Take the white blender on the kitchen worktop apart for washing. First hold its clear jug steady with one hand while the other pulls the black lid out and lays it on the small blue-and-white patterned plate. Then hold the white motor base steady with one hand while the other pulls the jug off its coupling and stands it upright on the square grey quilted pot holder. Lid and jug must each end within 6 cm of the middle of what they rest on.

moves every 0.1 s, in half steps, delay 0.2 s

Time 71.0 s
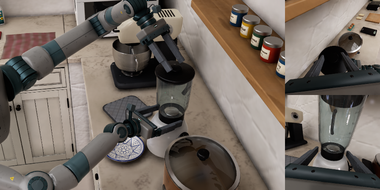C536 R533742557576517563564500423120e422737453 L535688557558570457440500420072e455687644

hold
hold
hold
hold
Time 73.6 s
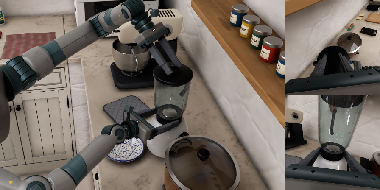C536 R531742554576516562563500423098e421740450 L533689554558570458441500419051e456687643

L496446497
L494452499500500498500
L496468500
R496504498 L496480500
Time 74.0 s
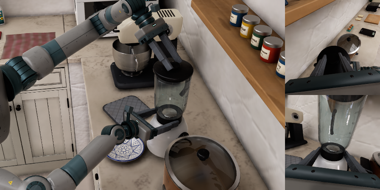C536 R531742554576516562563500423098e421740450 L533682554558569457440500420051e457684642

hold
hold
hold
hold
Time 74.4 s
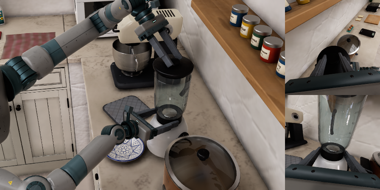C536 R531742554576516562563500423098e421740450 L533680554558569457440500420051e457682641

L489496505500502500500
L477496511500504500500
L453496524500510500500
L430496537500516500500
L403494550500522500500
L385494562500528500500
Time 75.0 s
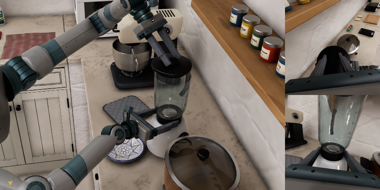C536 R531742554576516563563500423098e421740450 L529680556557569456438500421051e455686643

L373500566500530500500
L369510568500532502500
L371530566500534502500e457594529
L376552559500536502500
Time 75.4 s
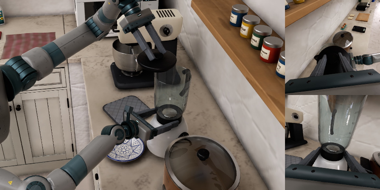C536 R531742554576516563563500423098e421739450 L513680565551569448428501430051e449698649

L391580549502534502500
L408604539502532502500
L432624524502528502500
L453636512500524502500e434628506
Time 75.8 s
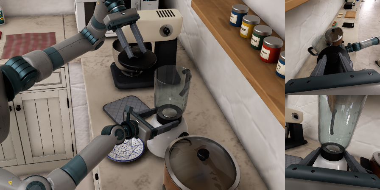C536 R531742554576516563563500423098e421739450 L494690575540569440416501445051e442714653

L468642502500522502500e430622502
L477644497500520500500e427614497
L483644494500518500500e428610491
L485646492500516500500e428604487
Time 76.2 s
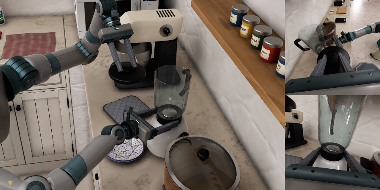C536 R531742554576516563563500423098e421739450 L489709577532569436411500455051e432733654

L487644492500516500500
L486644488500516500500
L489638477500516500500
R496504498 L491632461502514500500
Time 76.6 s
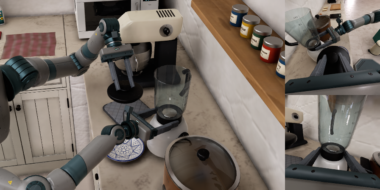C536 R531742554576516563563500423098e421739450 L487734575526569433407500464051e421749652

L493618440502510500500
L496602420502508500500
L498584403
L501566393
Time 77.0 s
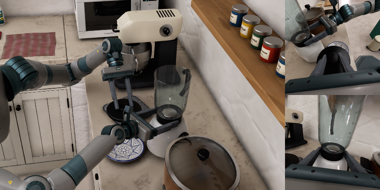C536 R531742554576516563563500423098e421739450 L486751570521570432405500470051e415759648

L503554393
L504546401
L503542421498500498500
L499538446
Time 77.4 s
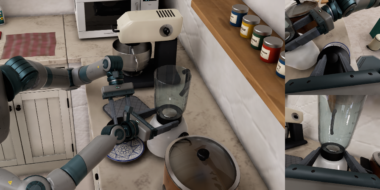C536 R530742554576516563563500423098e421740450 L487763554520570432404500472051e419761645

L498532468
L498524482
hold
L498506496
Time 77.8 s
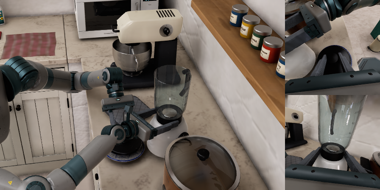C536 R530742554576516563563500423098e421740450 L487769545521569431404500472051e419764643

hold
hold
L498502500
hold
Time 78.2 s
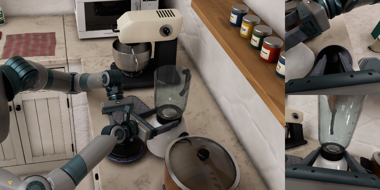C536 R530742554576516563563500423098e421739450 L487770545521569431404501472051e419764642

L498502500500500502521
hold
hold
hold
L498500500
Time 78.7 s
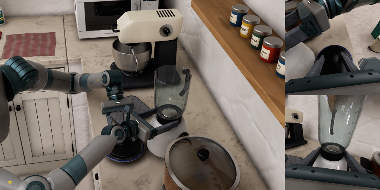C536 R530742554576516563563500423098e421739450 L487770545521569431404500472072e419764642

L497492506
L493480513
L489454527
L485428542500498500500
L489406558500494500500
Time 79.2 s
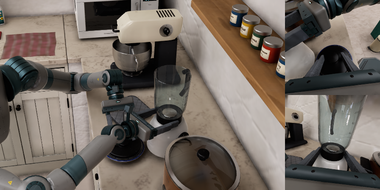C536 R530742554576516563563500423098e421740450 L487768546520570431404500472072e419763643

L494392569500488500500
L505384578502480500500
L512378585502472500500
L521376588502464500500
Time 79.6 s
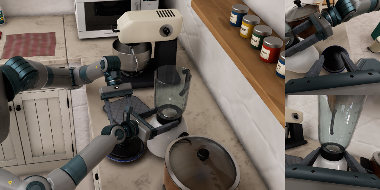C536 R530742554576516563563500423098e421740450 L486753556524570432406500467072e420758647

L525372590502460500500e529434525
L529372577504456500500e539422525
L534372562504452500500e548408526
L537380536504448500500
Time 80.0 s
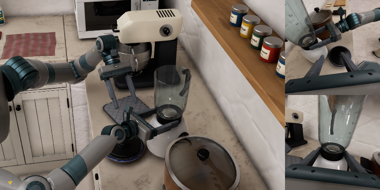C536 R530742554576516563563500423098e421739450 L491732571538571440415501447072e424749650

L536388512504446500500
L535400488504446500500
L537408471504446500500
L537416455502446500500
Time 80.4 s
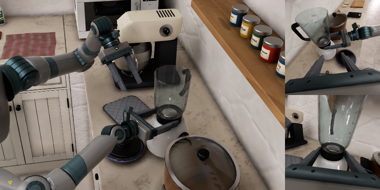C536 R530742554576516563563500423098e421739450 L497716573553572455434502425072e434732653

L535424443502446500500
L534430431502446498500
L531434424504446498500
L530436418504448498500
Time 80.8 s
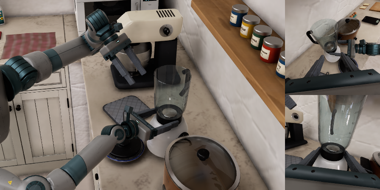C536 R530742554576516563563500423098e421739450 L502704565563573473457503410072e446708651

L530438414502448500500
L530440412502446500500e571308387
L532440414502446500500e565322369
L540442413504446498500e555332356
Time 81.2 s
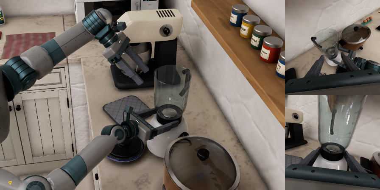C536 R530742554576516563563500423098e421740450 L507695552568573493484505401072e458676639

L552448417502450498500e533342357
L573464437502460498500e516374381
L586480459502472498500
L578494482500484498500
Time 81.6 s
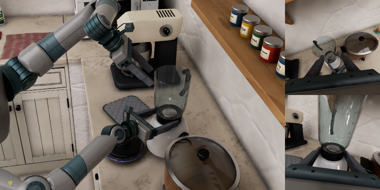C536 R530742554576516563563500423098e421740450 L514689541567573510507507401072e464651617

L562502497500492498500
L536504502
hold
L504498500
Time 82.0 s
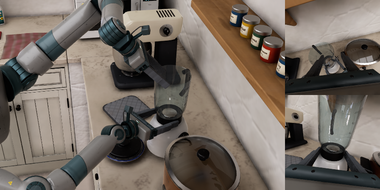C536 R530742554576516563563500423098e421740450 L525689538567573516515507401072e465646611

hold
hold
R498504500498500500530 L504506502500500500470
R500506502 L512518503
R502500504 L525534507
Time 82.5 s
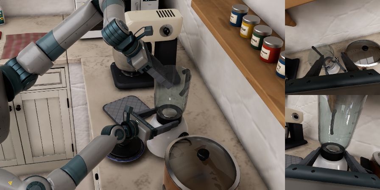C536 R530742554576516563563500423103e421740450 L526689538567573515515507401069e465647611

R503500506 L533548508
R502500504 L540556511
R500504504 L540558511
R500510502 L537550510
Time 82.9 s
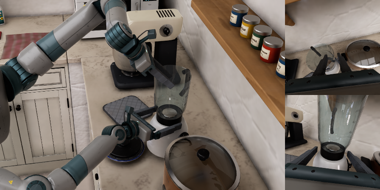C536 R531743555576517563564500423128e421739451 L530694539567573516515507401042e467650612

R498516500 L533542508e519534504
R496518500 L527534507e515530504
R496516500 L523526505
R496512500
